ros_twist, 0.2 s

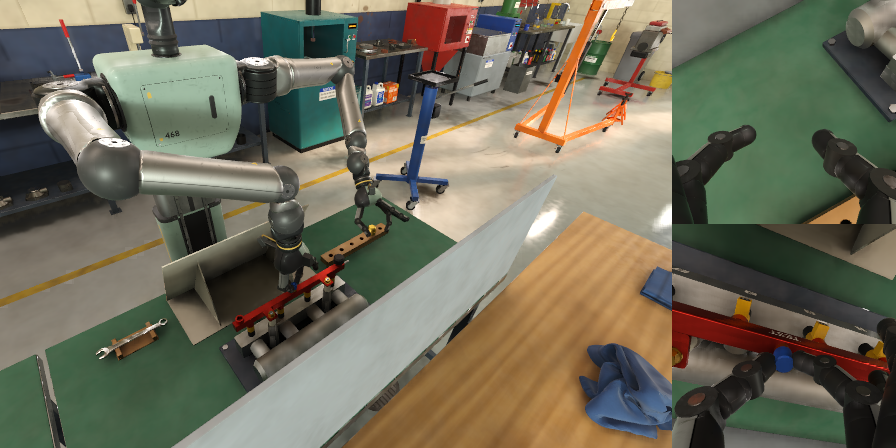R 516 49 161, -3 8 -100, -40 91 8, 10, tips 0 -15 144, 23 78 145, 0 13 147, -23 78 145. L 476 408 142, 71 -22 -67, -48 -85 -23, 44, tips 0 32 145, 23 -99 132, 0 -30 147, -23 -103 129. Base. Camera 1022 -284 833, -58 54 -61, 65 76 5

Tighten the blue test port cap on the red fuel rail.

right_twist: {linear: {x: -0.001, y: -0.002, z: -0.001}, angular: {x: 0.04, y: 0.00, z: -1.35}}
right_gripper: {position: 0.000}
right_thumb: {thumb_x: 0.000, thumb_y: 0.000, thumb_z: 0.000}
right_index: {index_x: 0.000, index_y: 0.000, index_z: 0.000}
right_middle: {middle_x: 0.000, middle_y: 0.000, middle_z: 0.000}
right_ring: {ring_x: 0.000, ring_y: 0.000, ring_z: 0.000}
left_twist: {linear: {x: 0.000, y: 0.000, z: 0.000}, angular: {x: 0.00, y: 0.00, z: 0.00}}
left_gripper: {position: 0.044}
left_thumb: {thumb_x: 0.000, thumb_y: 0.000, thumb_z: 0.000}
left_index: {index_x: 0.000, index_y: 0.000, index_z: 0.000}
left_middle: {middle_x: 0.000, middle_y: 0.000, middle_z: 0.000}
left_ring: {ring_x: 0.000, ring_y: 0.000, ring_z: 0.000}
cmd_vel: {linear: {x: 0.000, y: 0.000}, angular: {z: 0.00}}
